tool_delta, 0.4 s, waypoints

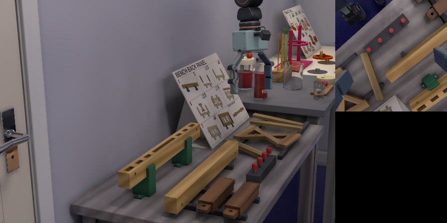R 247 408 1627, 4 99 -15, -77 -7 -63, 137. Base. Camera 1419, 0 28 96, 100 2 0

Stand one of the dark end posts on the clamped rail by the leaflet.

R544567561489512540446 B500500500
